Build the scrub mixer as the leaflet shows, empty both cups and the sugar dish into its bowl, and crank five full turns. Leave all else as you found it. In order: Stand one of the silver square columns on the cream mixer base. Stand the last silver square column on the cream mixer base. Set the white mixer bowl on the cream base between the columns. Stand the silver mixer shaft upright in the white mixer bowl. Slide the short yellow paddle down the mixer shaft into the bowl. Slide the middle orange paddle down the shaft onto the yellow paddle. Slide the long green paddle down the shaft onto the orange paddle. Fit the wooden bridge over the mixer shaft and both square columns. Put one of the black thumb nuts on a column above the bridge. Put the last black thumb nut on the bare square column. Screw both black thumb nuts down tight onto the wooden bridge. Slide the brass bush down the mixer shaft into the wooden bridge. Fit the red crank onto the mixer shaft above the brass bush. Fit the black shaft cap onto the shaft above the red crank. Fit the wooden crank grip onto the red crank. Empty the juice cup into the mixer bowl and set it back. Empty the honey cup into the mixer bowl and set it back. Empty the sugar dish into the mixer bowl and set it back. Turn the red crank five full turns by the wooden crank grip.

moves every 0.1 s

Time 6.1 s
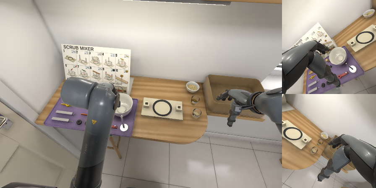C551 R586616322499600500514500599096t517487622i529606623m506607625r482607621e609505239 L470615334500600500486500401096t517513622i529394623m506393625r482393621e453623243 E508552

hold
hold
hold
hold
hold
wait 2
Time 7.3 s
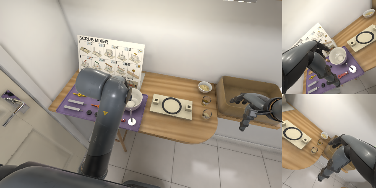C553 R592615316499600500520500598096t517487622i529606623m506607625r482607621e609504232 L477615336500600500479500402074t517513622i529395624m506450596r487451600e454623247 E511553

Lr500509468
hold
Lr500500496
hold
Rr500495501
Rr502473499
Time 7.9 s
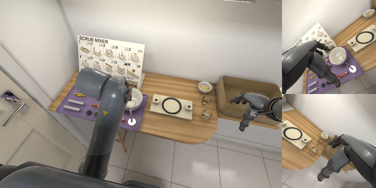C553 R592615316499600500520500598096t517487622i529606623m506607625r482606621e609504232 L477615336500600500479500402071t517513622i529395624m506456575r487460567e454623247 E511553

Rr505441478
Rr504442453
Rr502466449
hold
hold
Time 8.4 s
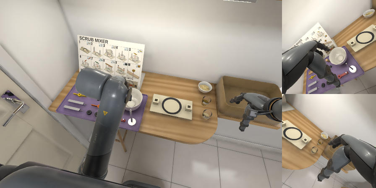C553 R592615316499600500521500598096t517487622i529606623m506607625r487540570e609504232 L477615336500600500479500402071t517513622i529395624m506456575r487460567e454623247 E511553

Rr500500497
hold
L498501501
L495504502500499501500e492501499
L491508503500498502500e485502499
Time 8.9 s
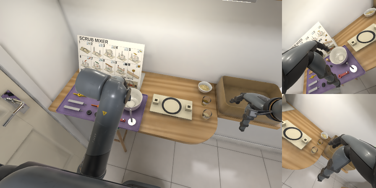C553 R592615316499600500520500598096t517487622i529606623m506607625r487540567e609504232 L476615336499600500480500402071t517513622i529395624m506456575r487460567e452623247 E511553

L486511504501497503500e479502498
L482514505501496504500e473501497
L478516506501496504500e467499497
L473518507501496504500e461497497
L469519507501495505500e457495496
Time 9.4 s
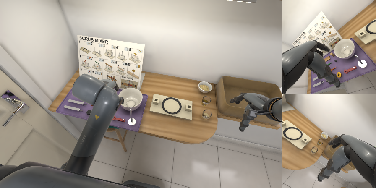C553 R592615316499600500520500598096t517487622i529606623m506607625r487540567e609504232 L463624340491600502488500401071t517513622i529395624m506456575r487460567e436623246 E511553

L466519507502494506500e454491496
L462517508502494506500e450487496
L459515508502495506500e448482497
L458513508503496506500e448476497
L457511507503496505500e449471497
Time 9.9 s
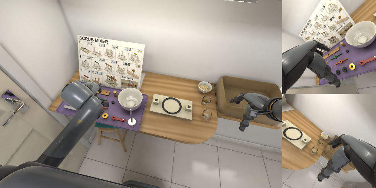C553 R592615316499600500520500598096t517487622i529606623m506607625r487540567e609504232 L442632344480598504497504400071t517513622i529395624m506456575r487460567e410614244 E511553

L457507507503496505500e452467499
L459503508503496505500e455463501
L461500508503497504500e459459503
L464497508502498504500e463457504
L467494509502498504500e468456507
